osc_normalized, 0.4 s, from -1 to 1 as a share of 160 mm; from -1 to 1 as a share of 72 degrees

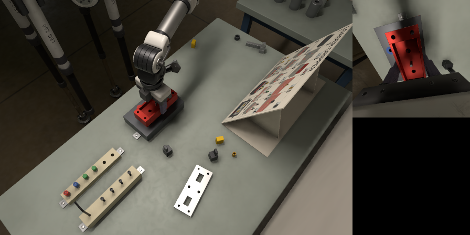R 636 -89 84, 0 1 -100, 100 0 0, 58. Base. Camera 1019 -389 823, -35 36 -87, 74 67 -2

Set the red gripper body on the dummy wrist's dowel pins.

[-0.007, 0.004, -0.053, 0.000, 0.000, 0.000, 0.13, 0.000, 0.000, 0.000]
